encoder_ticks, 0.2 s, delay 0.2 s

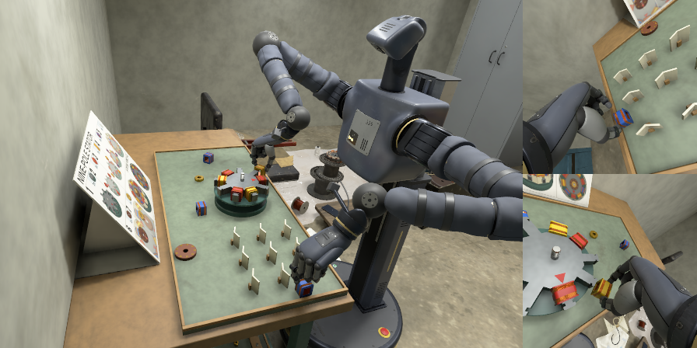R joints 121 19 -121 130 -95 90 -25, 403 -123 100, 0 0 -100, 63 -78 0, 15, tips 15 26 124, 15 67 125, 7 45 63, -10 43 56, -22 42 51. L joints 117 85 -125 128 56 -58 56, 463 351 74, 0 0 -100, -100 -5 0, 23, tips 15 -20 124, 15 -74 126, 6 -43 74, -10 -40 66, -22 -39 60. Torso joints 624. Base. Camera 795 808 628, -34 -81 -48, -93 34 9
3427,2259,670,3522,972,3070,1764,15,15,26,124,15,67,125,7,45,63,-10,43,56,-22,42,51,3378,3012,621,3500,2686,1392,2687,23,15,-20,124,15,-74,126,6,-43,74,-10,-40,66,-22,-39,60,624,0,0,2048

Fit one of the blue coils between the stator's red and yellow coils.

3423,2256,668,3514,951,3064,1769,0,16,46,118,18,46,119,6,44,63,-10,43,56,-22,42,51,3349,3011,609,3494,2650,1420,2707,26,15,-18,124,15,-74,126,6,-43,74,-10,-40,66,-21,-39,59,624,0,0,2048
